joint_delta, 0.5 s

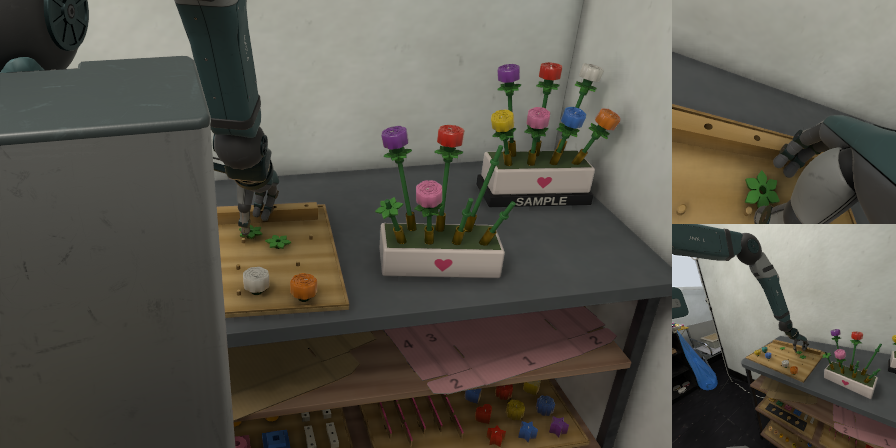R joints 25 82 80 -19 15, 624 -238 45, 9 12 -99, 80 -60 0, 43, tips 15 18 124, 24 76 125, 7 76 125. Torso joints 936. Base. Camera -433 -96 669, 83 -23 -51, -26 -97 2

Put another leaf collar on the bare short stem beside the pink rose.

R500533466501500484t500508500i500491500m500491500 B500500500
